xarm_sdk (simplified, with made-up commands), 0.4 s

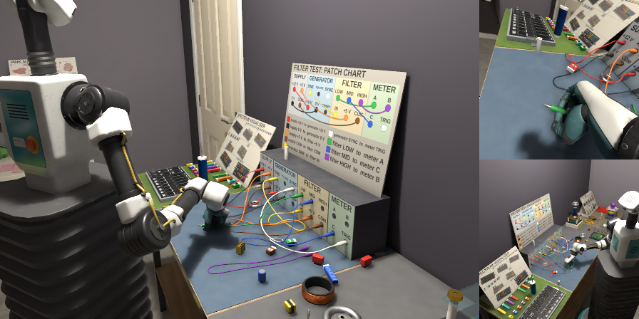R 330 -247 -5, -8 30 -95, 96 28 1, 0, tips 18 35 105, 19 57 107, 7 43 66, -9 40 59, -21 40 53. Base. Camera -617 -922 637, 83 47 -32, 48 -88 -3
arm.set_servo_cartesian([330.2, -247.2, -5.1, 179.7, -17.9, 106.1])
arm.set_gripper_position(2)
arm.move_thumb(18.1, 34.8, 105.3)
arm.move_index(18.6, 56.5, 106.9)
arm.move_middle(6.8, 43.5, 66.1)
arm.move_ring(-9.4, 40.5, 58.8)
arm.move_little(-21.0, 39.6, 53.2)
base.move(0.0, 0.0, 0.0)

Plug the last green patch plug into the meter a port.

arm.set_servo_cartesian([331.1, -250.1, 14.8, 179.8, -18.0, 104.3])
arm.set_gripper_position(0)
arm.move_thumb(19.6, 48.0, 98.8)
arm.move_index(21.3, 43.6, 100.3)
arm.move_middle(6.8, 45.0, 62.5)
arm.move_ring(-10.3, 41.8, 56.4)
arm.move_little(-21.3, 41.2, 51.2)
